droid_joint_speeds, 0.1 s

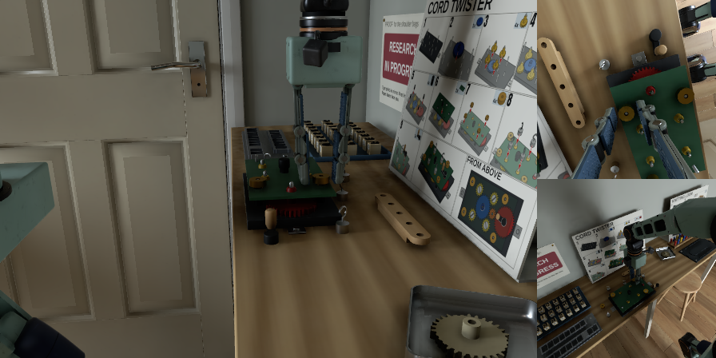R joints -19 27 -18 98 10 56 89, 524 46 66, -1 1 -100, -100 4 1, 34. Torso joints 283. Base. Camera 401 -610 261, 7 95 -30, 100 -8 -2

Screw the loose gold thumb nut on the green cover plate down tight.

[0.33, -0.04, 0.42, 0.01, -0.20, -0.02, -1.77, 0.75, 0.000, 0.000, 0.000, 0.00]
